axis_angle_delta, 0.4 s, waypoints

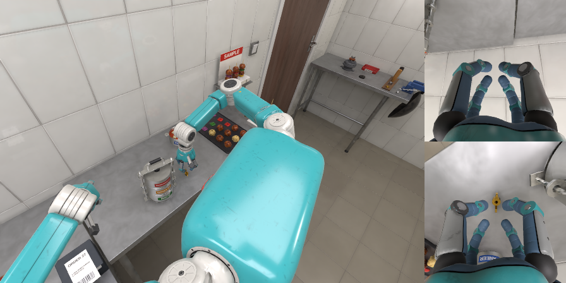R 366 -168 57, -1 0 -100, 99 10 -1, 34, tips 0 -24 123, 24 0 123, 0 23 123, -23 0 123. L 461 220 257, 59 -28 -76, -18 87 -46, 20, tips 0 17 123, 16 0 123, 0 -16 123, -16 0 123. Base. Camera -18 346 863, 32 -63 -70, -86 -51 6

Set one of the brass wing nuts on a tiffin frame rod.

right position: 0.0 0.2 -3.5; rotation: 0.08 -0.12 -0.99 1.6; gripper: 2.4; thumb: 0.0 0.4 0.0; index: -0.3 0.0 0.0; middle: 0.0 -0.3 0.0; ring: 0.3 0.0 0.0
left position: 0.0 0.0 0.0; gripper: 1.9; thumb: 0.0 0.0 0.0; index: 0.0 0.0 0.0; middle: 0.0 0.0 0.0; ring: 0.0 0.0 0.0
base: 0.0 0.0 0.0
